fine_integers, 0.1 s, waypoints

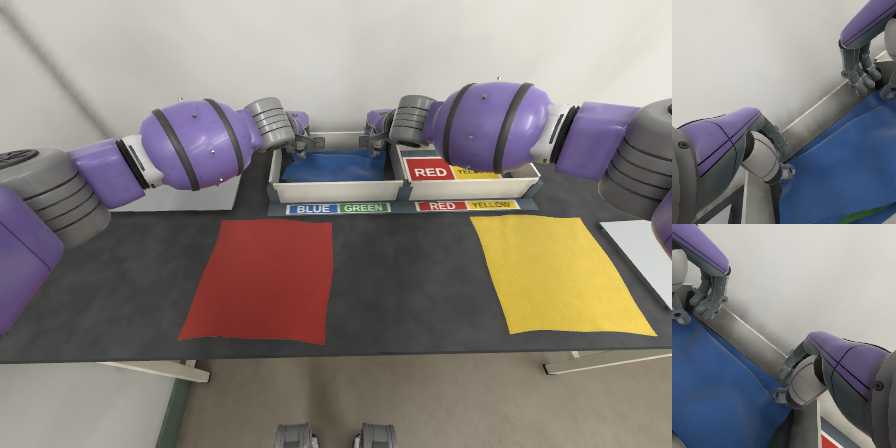R 698 -89 59, 24 4 -97, 95 16 25, 15, tips 15 32 125, 21 62 125, 4 62 125, -13 62 122. L 694 82 57, 25 -2 -97, -96 9 -25, 15, tips 15 -32 125, 21 -62 125, 4 -62 125, -13 -62 122. Base. Head 0 54. Camera 169 0 470, 58 0 -81, 0 -100 0
69764,-8904,5857,19118,22708,2867,1493,1479,3178,12451,2067,6180,12531,375,6163,12534,-1296,6190,12191,69362,8152,5725,-19884,21901,-2763,1514,1479,-3170,12462,2092,-6159,12535,419,-6209,12505,-1261,-6220,12162,0,0,0,10,9492

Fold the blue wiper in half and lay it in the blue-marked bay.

69289,-8938,6900,19026,22791,2757,1481,1488,3151,12464,2073,6244,12572,414,6226,12537,-1294,6197,12189,68979,8180,6912,-19924,21907,-2727,1519,1475,-3178,12462,2100,-6221,12525,417,-6191,12497,-1259,-6250,12161,-5,-1,4,-29,9467
